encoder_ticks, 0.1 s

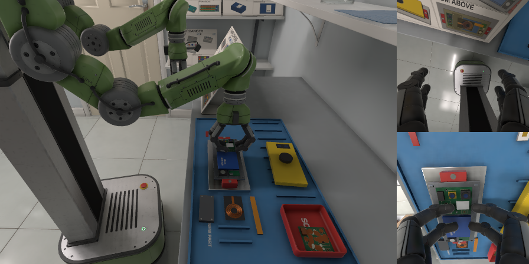R joints -2 0 29 82 106 149 128, 480 -238 43, -4 -20 -98, 98 -22 0, 28, tips 19 -21 131, 18 22 131, -18 17 131, -18 -16 131. L joints -15 -43 79 81 111 158 -144, 372 122 125, 0 0 -100, 0 -100 0, 126, tips 18 74 147, 18 -74 147, -18 -74 147, -18 74 147. Torso joints 665. Base. Camera 288 -692 465, 16 79 -59, 98 -20 0
2031,2044,2378,2986,3255,3745,3505,28,19,-21,131,18,22,131,-18,17,131,-18,-16,131,1882,1553,2947,2969,3313,3846,407,126,18,74,147,18,-74,147,-18,-74,147,-18,74,147,665,0,0,2048

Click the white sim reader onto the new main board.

2031,2045,2377,2986,3255,3745,3505,25,19,-21,131,18,21,130,-18,20,131,-18,-20,131,1882,1553,2946,2969,3313,3846,407,126,18,74,147,18,-74,147,-18,-74,147,-18,74,147,665,0,0,2048
